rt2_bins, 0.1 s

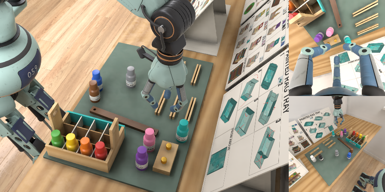R 589 -190 201, 0 0 -100, 86 52 0, 38, tips 0 -27 146, 23 13 146, -23 13 146. Base. Camera 676 -772 821, -17 68 -72, 97 26 2

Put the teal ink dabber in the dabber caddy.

0 139 136 117 128 127 127 188 128 128 128 128 128 128 128 128 128 128 128 128
